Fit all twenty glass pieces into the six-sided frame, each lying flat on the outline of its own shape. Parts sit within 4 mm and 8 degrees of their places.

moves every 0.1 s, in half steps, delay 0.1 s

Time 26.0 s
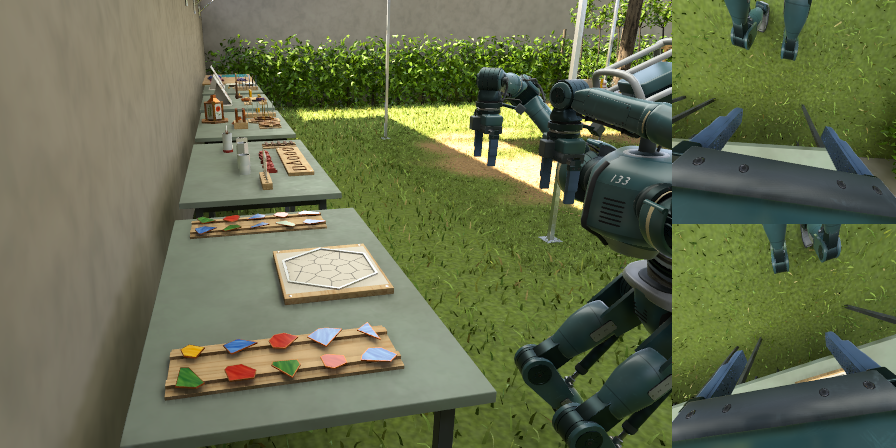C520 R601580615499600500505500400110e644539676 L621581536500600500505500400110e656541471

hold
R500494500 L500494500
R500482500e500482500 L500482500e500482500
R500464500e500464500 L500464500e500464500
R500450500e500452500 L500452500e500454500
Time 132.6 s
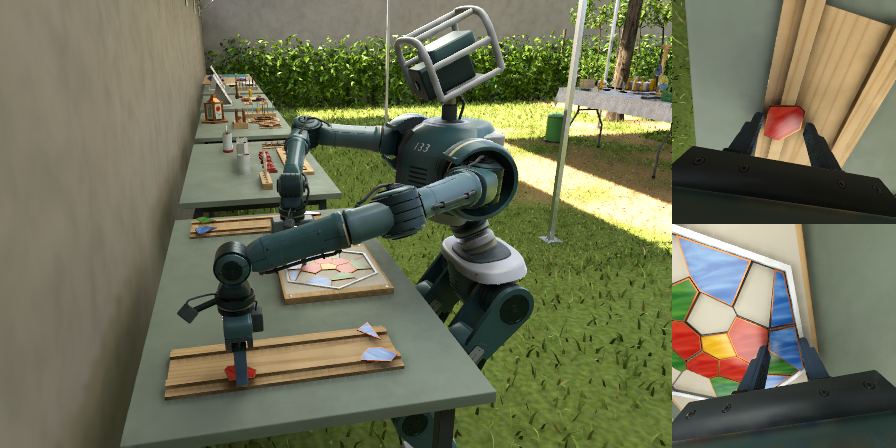C520 R470640574500600499402500479050e476564647 L454641459499600500479500598048e526570475

hold
hold
hold
R500490500 L500490500500500500490
R499482504500502500527 L501480504
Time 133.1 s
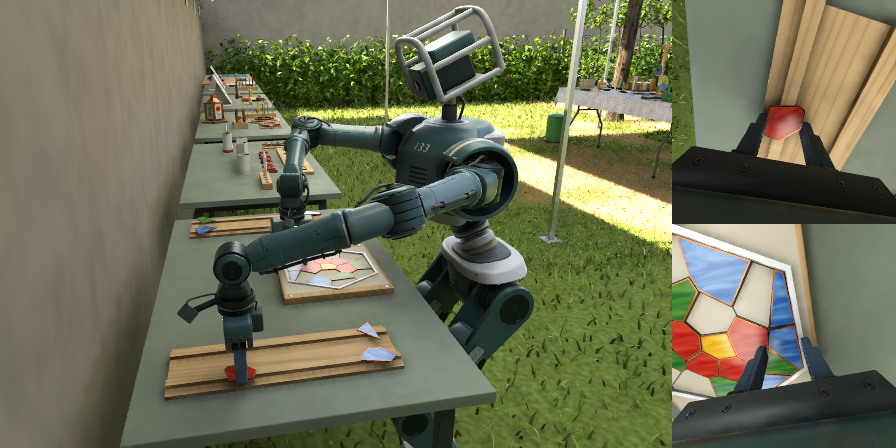C520 R470640574500600499402500479047e476564647 L454641459499600500479500598046e526570474

R493482530500508500500 L504474524
R486488561500518500500 L506474548
R478494593500528500500e513486587 L509484574500498500500
R473498612500534500500e522486602 L512492589
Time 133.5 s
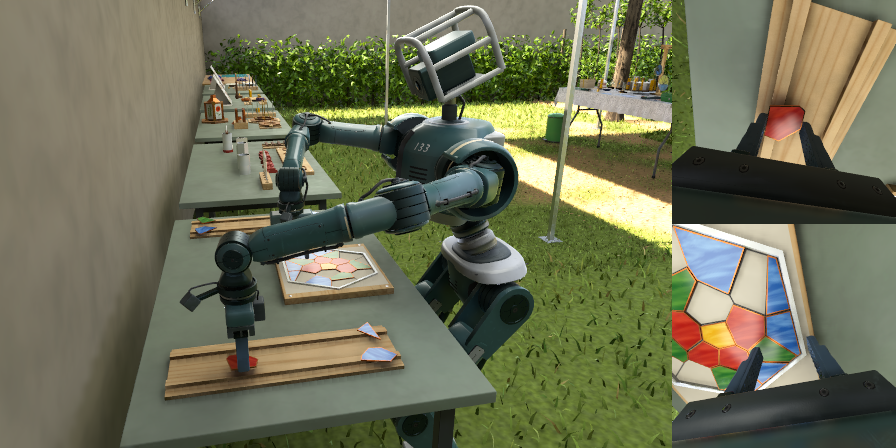C520 R468637582500600499401500488071e477561658 L455636466499600500478500598046e529565472

R471500623500538500500 L513500597502496500500
R471500625500538500500 L515500599e497478505
R471500623500538500500 L513500599500496500500e492478510
R471500621502538500500 L513500599
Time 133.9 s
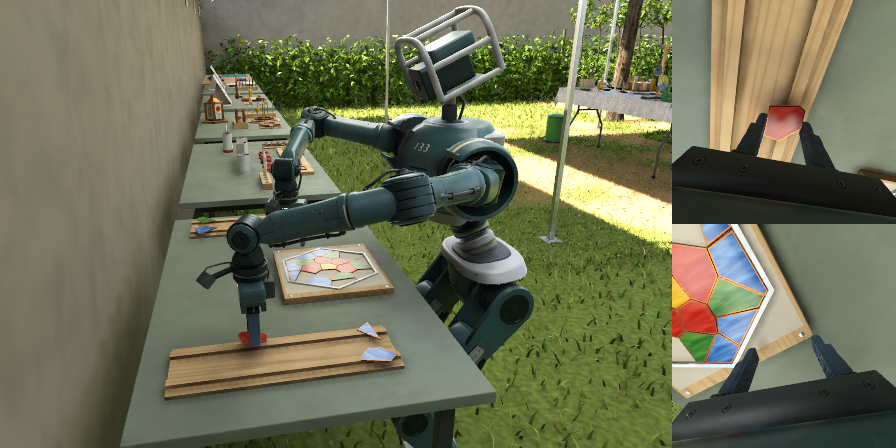C520 R461637611499600499402500518074e485561681 L458636488499600500476500597046e529561473

R471502621502538500500 L513500599502498500500
R471502623502536500500 L513500597502498500500
R471500623500536500500 L513500597500496500500
R471498621500538500500 L513500597
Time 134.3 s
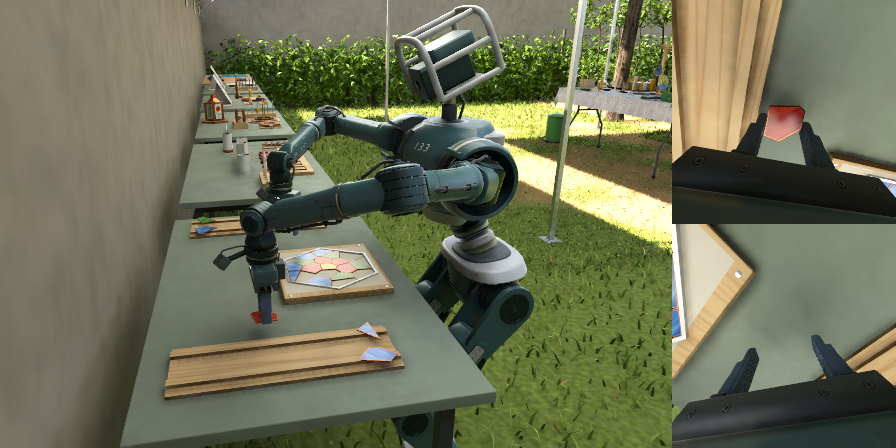C520 R455637634499600500409500541074e497563698 L460636506499600500474500597046e525559477

R469500623502538500500e554508551 L513500597502498500500
R469500623502538500500e553506546 L513500597502496500500
R471498621500538500500e545510537 L513500597
R471498621500536500500e540510530 L513498599500498498500
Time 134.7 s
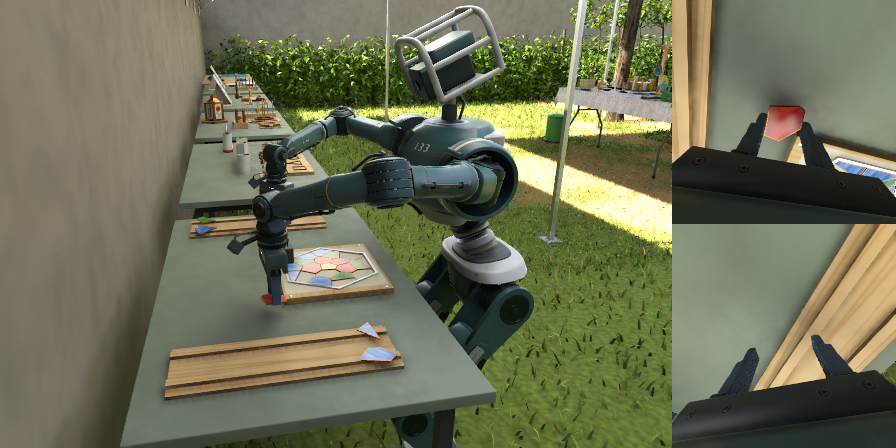C520 R449637660499600500424500565074e508565708 L463636527499600500472500596046e519557484

R471500623502536500500e532508523 L513500597500498498500e464490551
R469500623502538500500 L513500597500496500500e465490555
R469498621502538500500 L513500597e467494555
R469498621502538500500 L513502597502498500500e468498559
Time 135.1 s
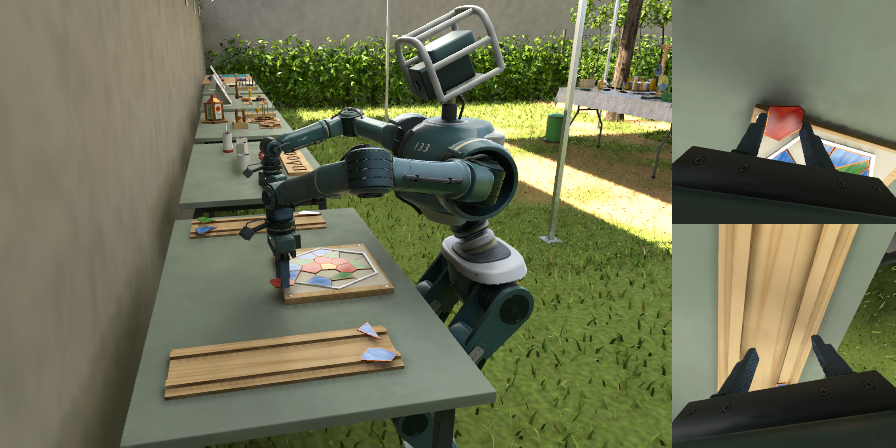C520 R443636685500600500444500583074e513567711 L466636547500600500470500595046e511555495

R469498623502538502500 L513500597502498500500
R469498623500536502500 L513498595500496500500
R472498617500534500500 L512498591
R472498605502532500500 L511500583500498500500
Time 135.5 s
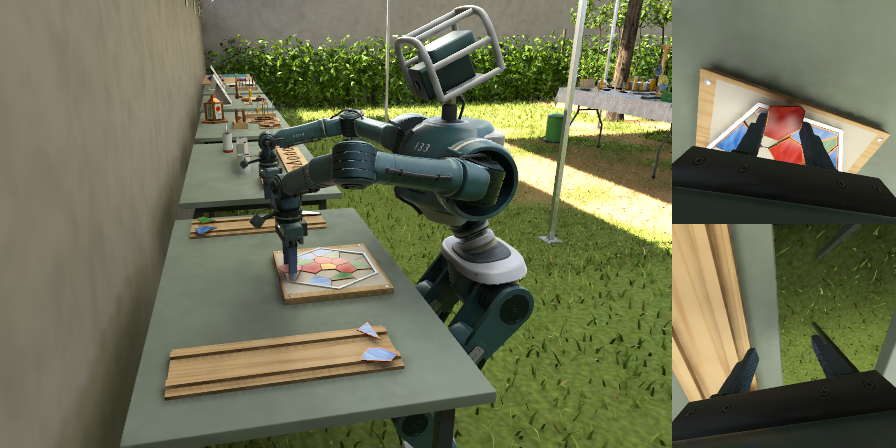C520 R436636711500600500468500595074e510568710 L469636567500600500468500595046e505555509

R478498581502526502500 L508498566502498500500
R484498558502518502500 L506498546
R491500530 L504498524
L501500508
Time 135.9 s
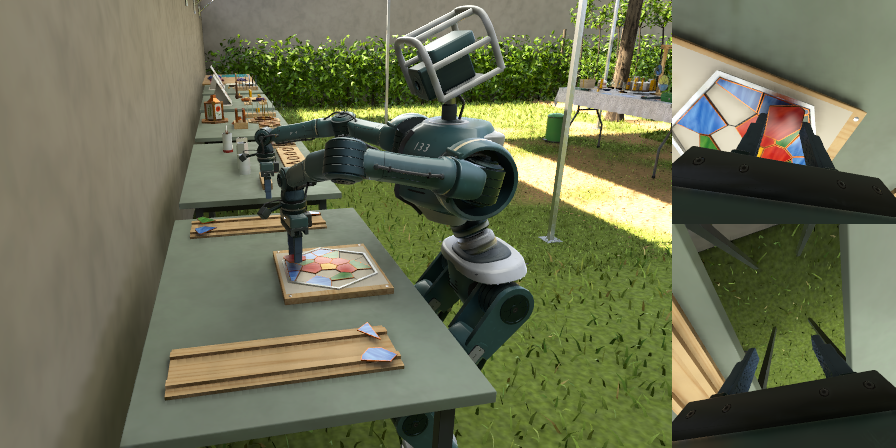C520 R433636727500600501484499599074e504569705 L471636580500600500467500594046e503556517

hold
hold
hold
B498497507
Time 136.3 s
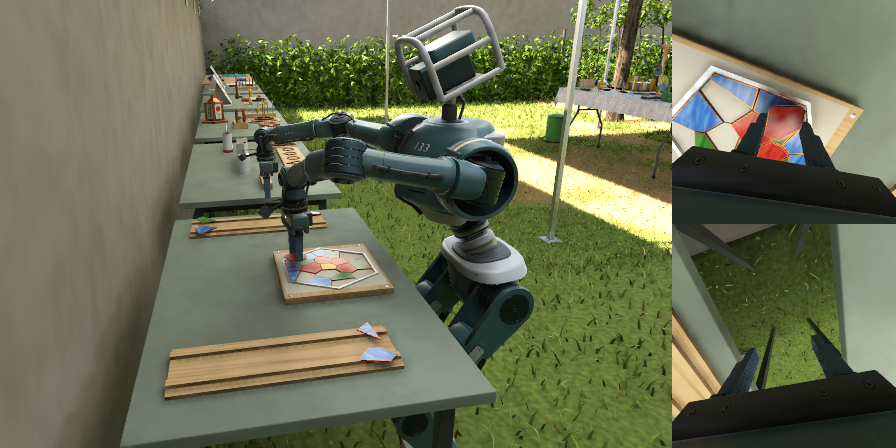C520 R432636727500600501484499599074e504569705 L471636580500600501467499594046e503556517

B495492520
B491485536
B488479550
B485474561
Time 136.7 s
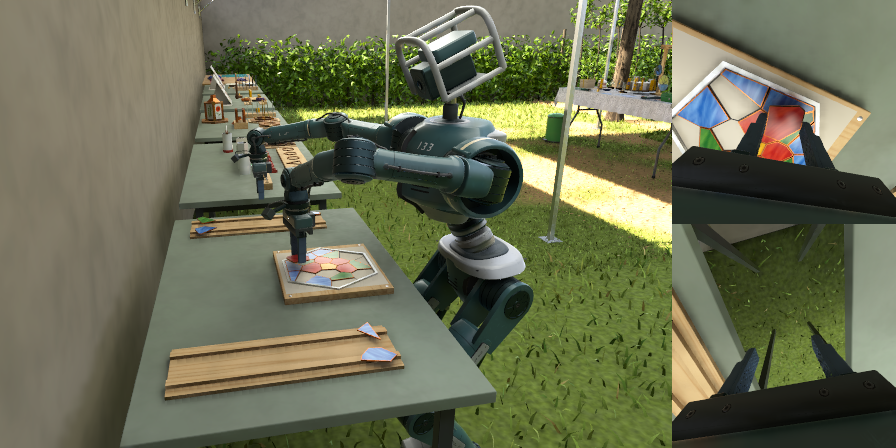C520 R423636719500600501475499597074e496569704 L474636576500600501458499591046e512556516

B484470569
B483468574
B483467576
B483468575
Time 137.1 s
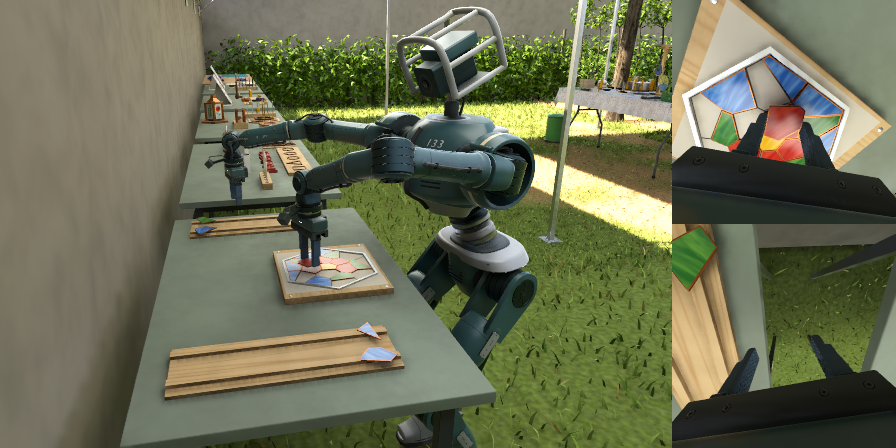C520 R403636698500600501455499589074e478569699 L483636570500600501440499580046e533556518

B484470570
B486474562
B488479552
B491484539
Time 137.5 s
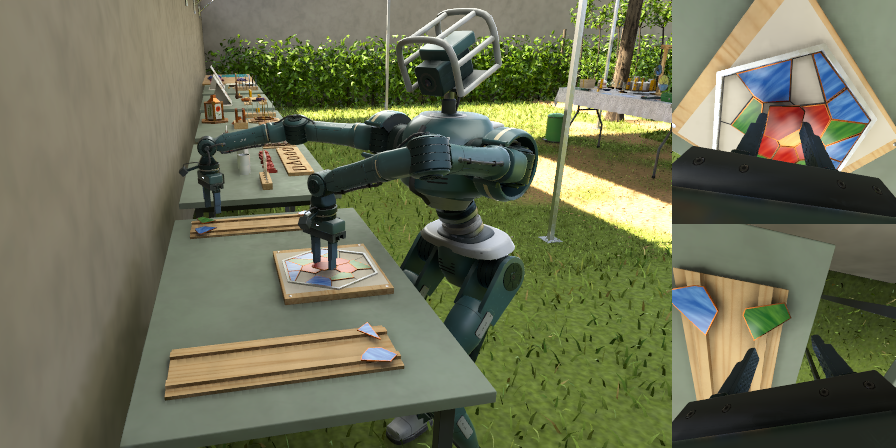C520 R389636677499600501440499580074e463569691 L492636565500600501427499568046e550556524

B494490524
B498496510
hold
hold
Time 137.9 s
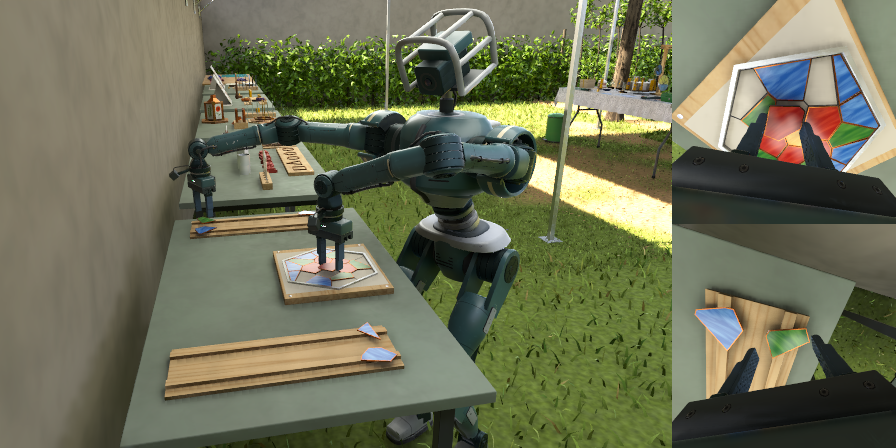C520 R387636671499600501436499577074e459569689 L494636564500600501424499565046e554556526

hold
hold
hold
hold
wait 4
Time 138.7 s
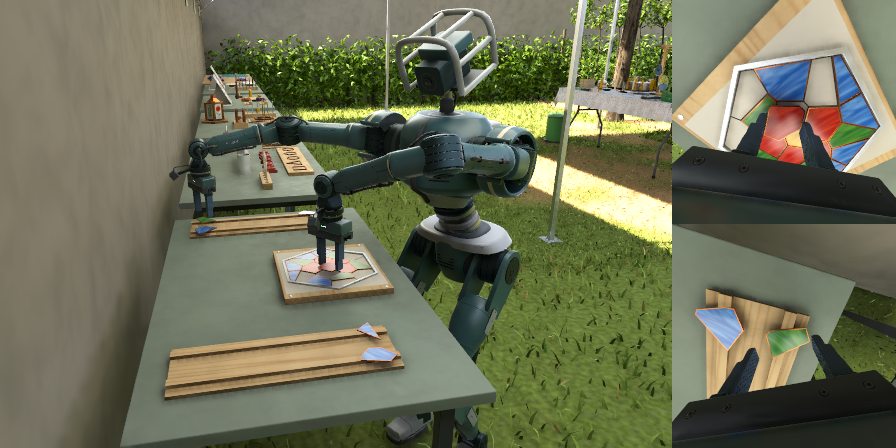C520 R387636671499600501436499577074e460569689 L494636564500600501424499565046e554556525

hold
R501512508 L495514505
R502522514500502500500 L490526512500502500500
R503526516 L492524510
R502522512498502500500 L496512503
R503518508 L500504500
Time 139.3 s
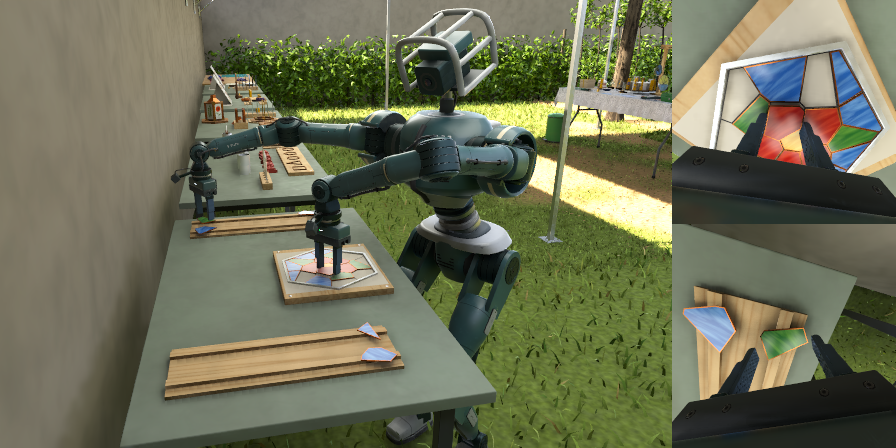C520 R387640674499600501437499578074e460571690 L492640566500600500424500565046e552559527

R500514502
R500508500
hold
R500500500
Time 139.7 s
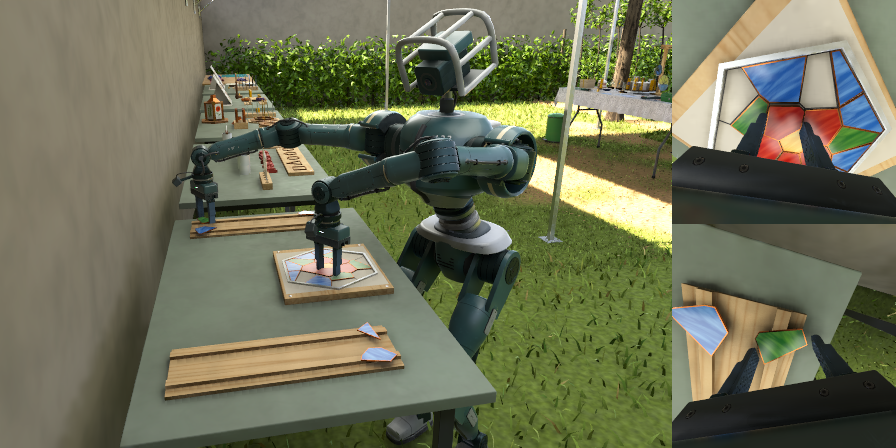C520 R387643674499600500437499578074e460572690 L492640566500600501424499565046e552559527

hold
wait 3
R500500500500500500481 L500500500500500500510
L500500500500500500506
hold
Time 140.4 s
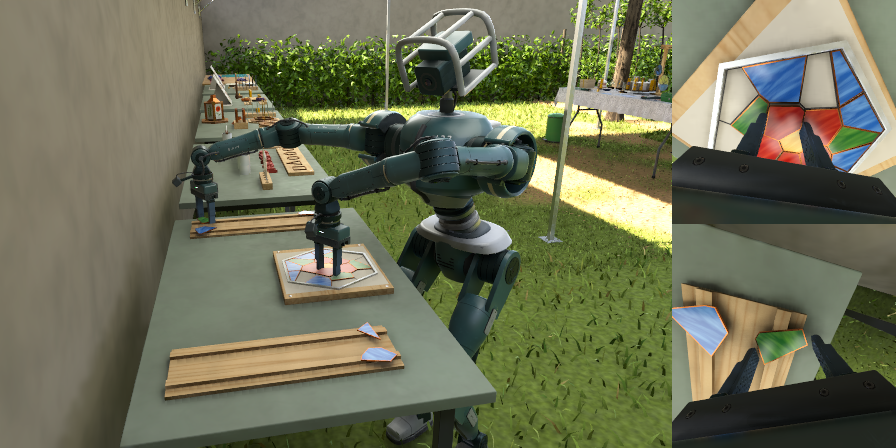C520 R387643674499600500437499578064e460572690 L492640566500600501424499565052e552559527

hold
hold
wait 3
R500490500 L500490500
R504480497500498500500 L501482496500500500504
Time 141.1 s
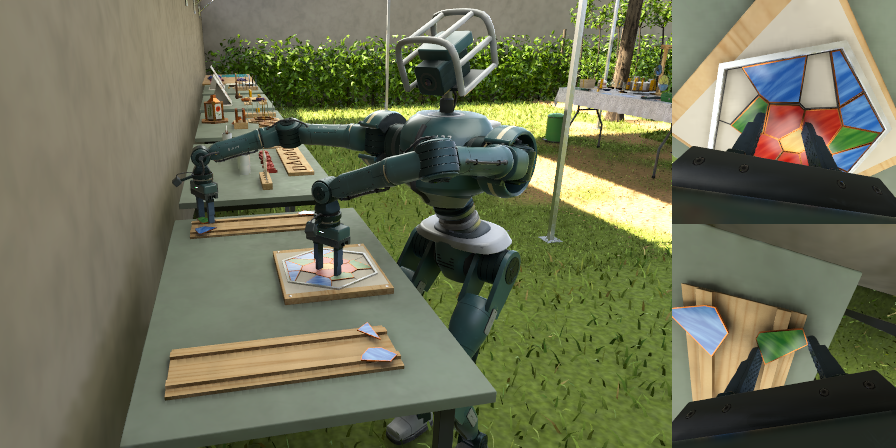C520 R387642674499600500437499578063e460572690 L492640566500600501424499565052e552558527

R520474476500488500500 L504480479500506500500
R540476448500476500500 L511486459500512500500
R559486422500462500500 L517492438500518500500
R573494406500452500500 L523498425500522500500
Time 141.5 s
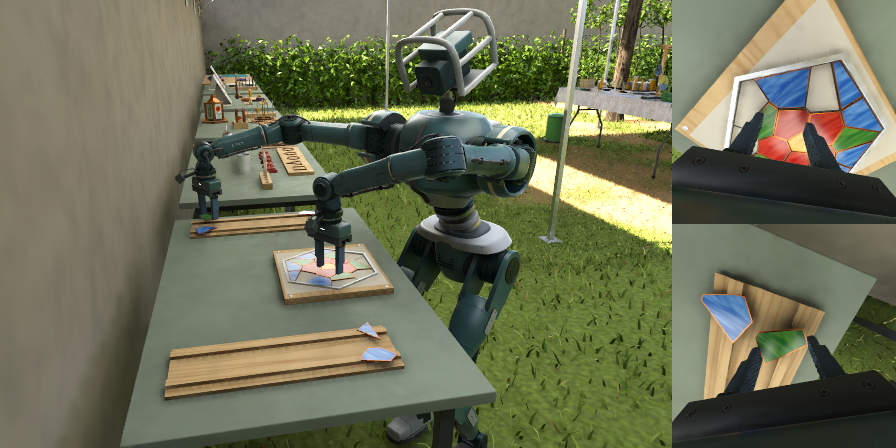C520 R396637662499600500423499563063e463569696 L495636556500600500431499572056e557557523

R580500399500448500500 L524500419500524500500
R581500396500448498500 L524502419500524500500
R580500399500450498500e494492487 L524500419498524500500
R579500397500448498500e490490479 L524500417498524500500
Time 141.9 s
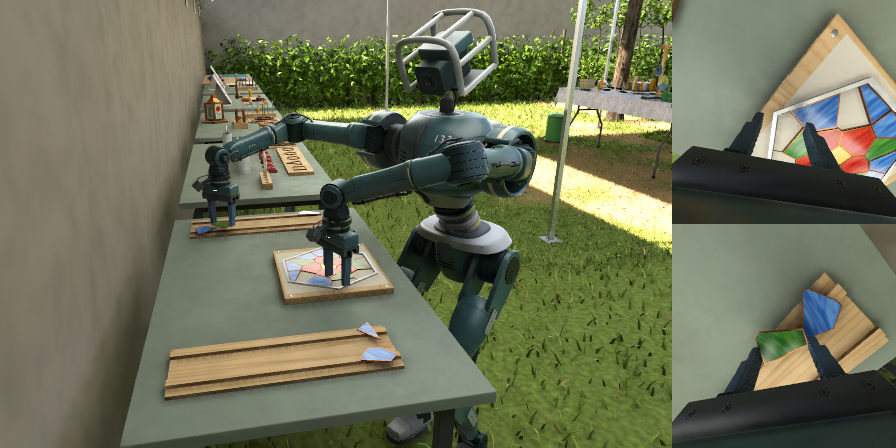C520 R411637644499600500406499535063e463568697 L499637541500600500443500582056e566558514

R579500397500448500500e487486470 L524500417500524500500
R578500399500448500500 L522502419500524500500
R578500399500448498500 L522500419500524500500
R578500399500450498500 L522500419500524500500
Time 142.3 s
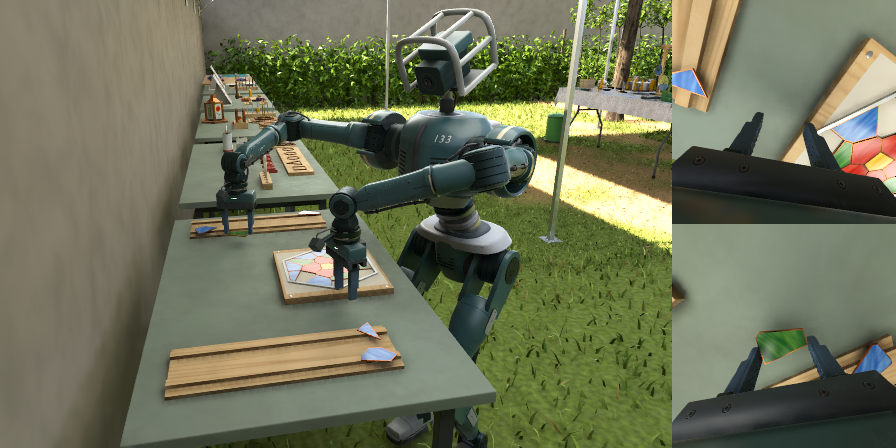C520 R427637622498600500400498498063e460566689 L504637524499600500458500591056e575560509

R578500399498450498500 L524500417500522500500
R578500399498448500500e481490426 L524500417498522500500
R578500399500448500500e484488420 L524500419498524500500
R577498397500450500500e488486407 L522500419500524500500
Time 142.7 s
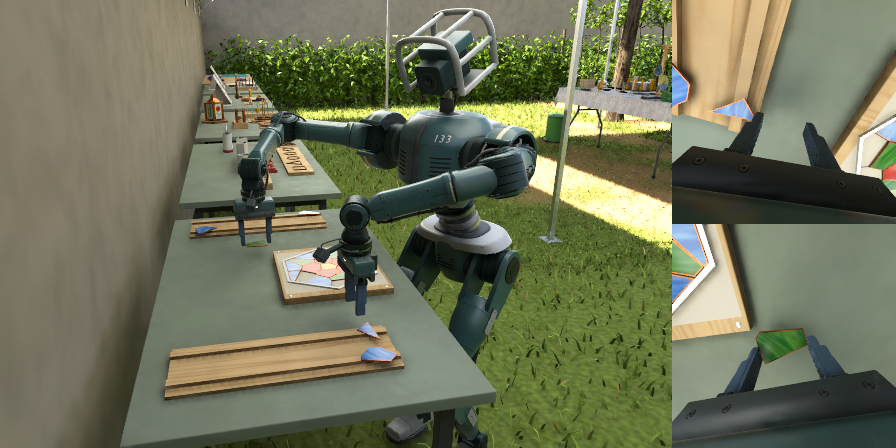C520 R444637601499600499408498461063e456564674 L509636506499600500474500596056e582561505

R577500397500450498500 L522500419500524500500
R575500397500448500500 L524500417500524500500
R578500399500448500500 L524500419498524500500
R576500401500450500500 L522502419498524500500
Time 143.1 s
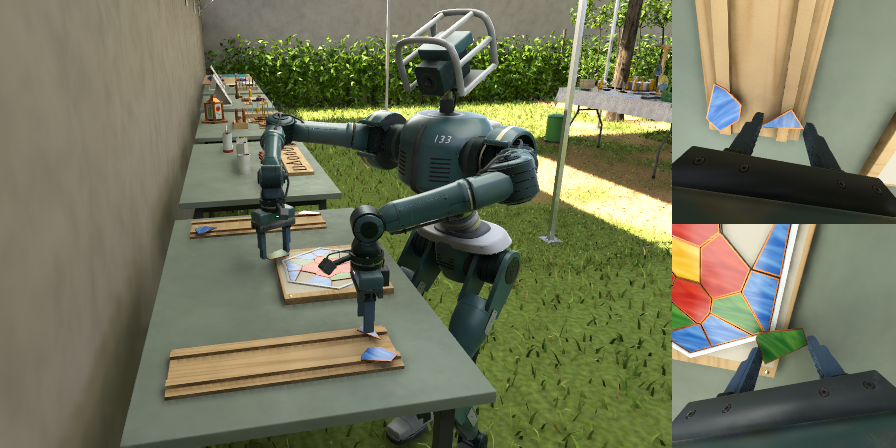C520 R463637577499600500432499427063e455563653 L515637487499600500493500600056e586564503

R572504404498452498500 L521502423500524500500
R566510413498456498500 L520506429500520500500
R551512432500466500500e523506425 L515510445500516500500
R536512453500476500500e519500448 L511510461498512500500
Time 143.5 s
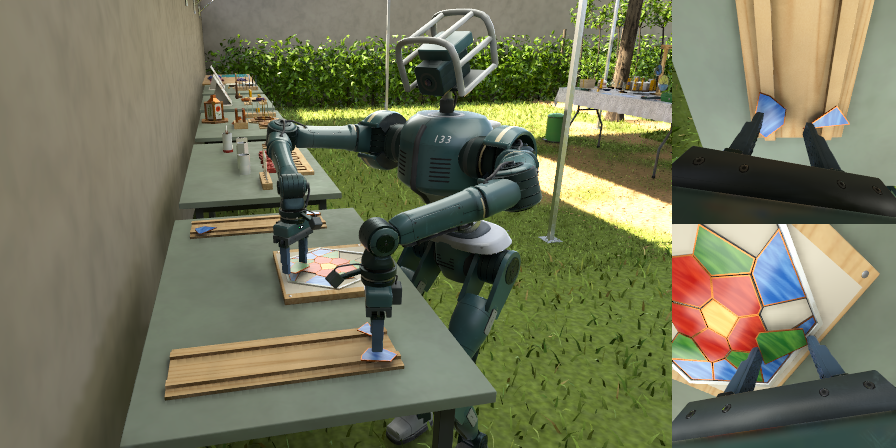C520 R474639562500600500453500412063e460565634 L518638475499600500505500600056e587567503

R518508475498488500500e511500472 L505506481
Re503502493
L500500500500500500500
R498498500500500500500
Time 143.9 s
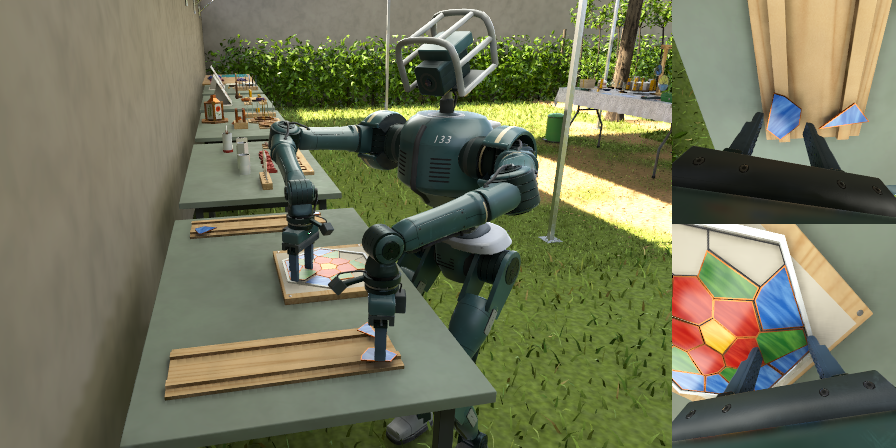C520 R477640558500600499458499409063e461565631 L519639472499600500508500600056e586569503

hold
R500500500
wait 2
R498502500 L500506500
R498502498500498500500 L500510500e494496501
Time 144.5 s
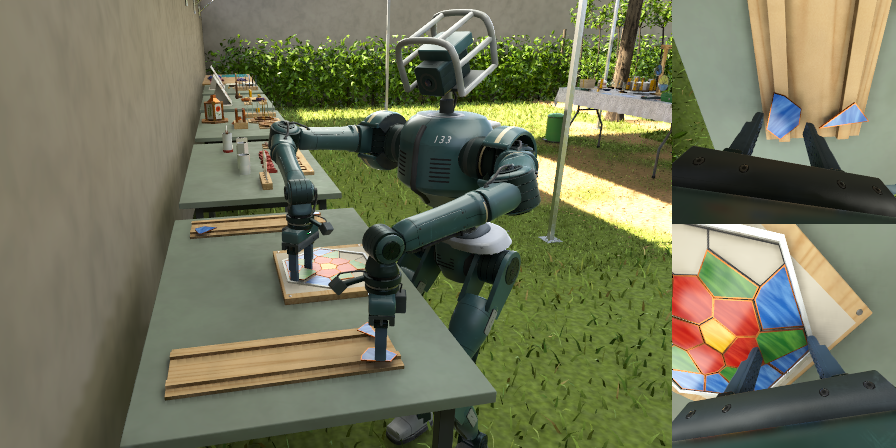C520 R477640558500600499458499409063e461565631 L519639472499600500508500600056e586569503

R498502498 L500514500e494498501
L500512500e498502500
L500510502
hold
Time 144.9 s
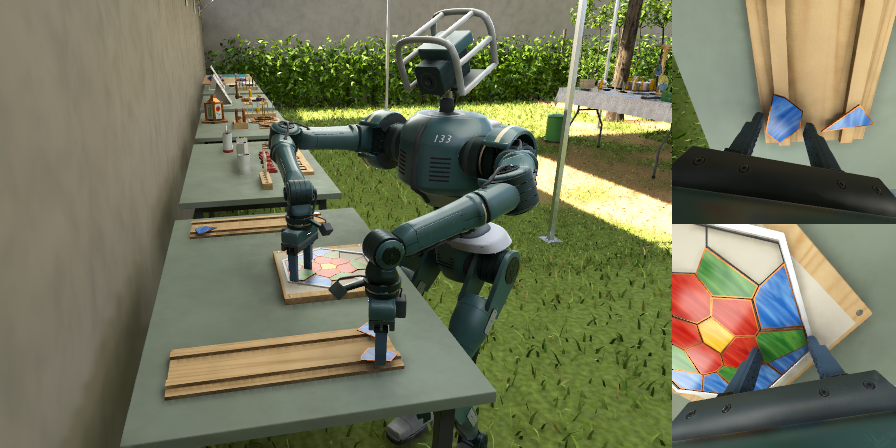C520 R476641558500600499459499409063e461565630 L519641472499600500508500600056e586569503

hold
L500500500
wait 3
R500500500500500500510 L500500500500500500481
R500500500500500500506
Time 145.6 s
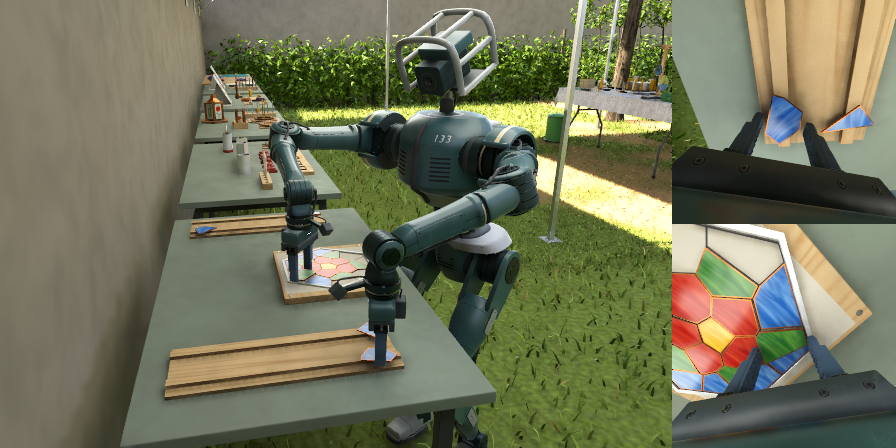C520 R476640558500600499459499409069e461565630 L519641472499600500508500600051e586569503

hold
hold
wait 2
R500490500 L500490500500500500490
R497482505500504500507 L501480504
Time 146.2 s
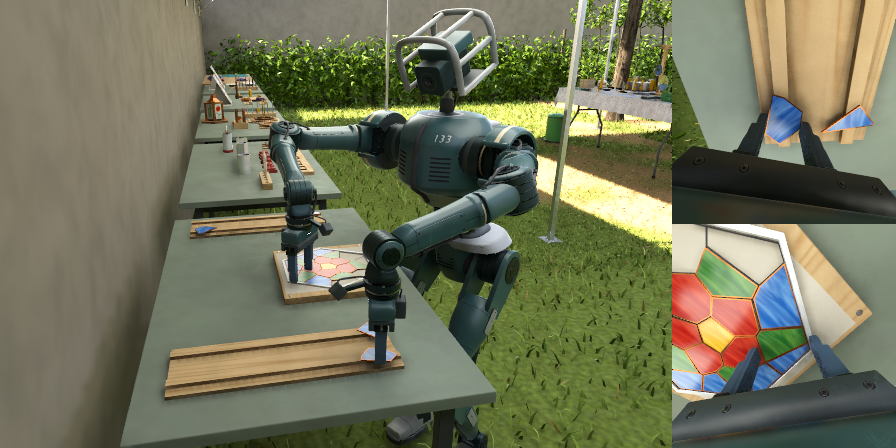C520 R476640558500600499459499409069e461565631 L519641472499600500508500600044e586569503

R478482524500522500500 L500472524500494500500
R456490548500546500500 L499474549500488500500
R432496573500568500500 L497484576500480498500
R416498588500584500500 L496494592500476498500
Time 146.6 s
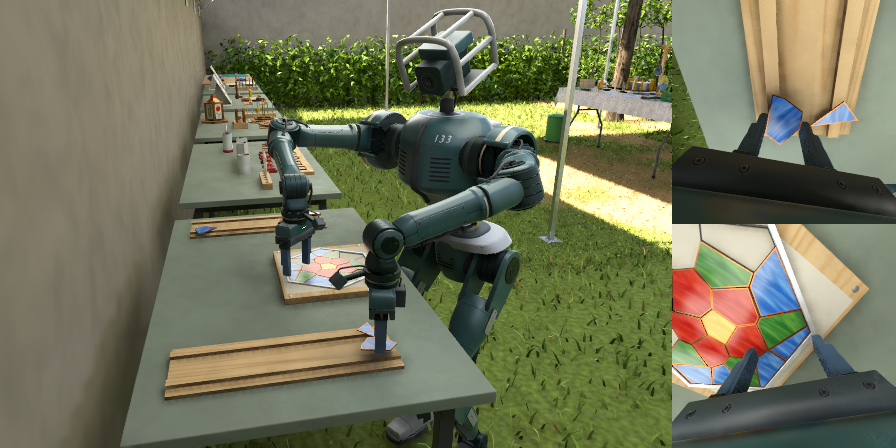C520 R470637565499600499440499420076e458563640 L519636479499600500502500600044e589564503

R409500595500592498500 L495500600500476500500
R410500597500594498500 L495500600502476500500
R410500597502592500500 L495500600502474500500
R409500595502592500500 L495500600502474500500
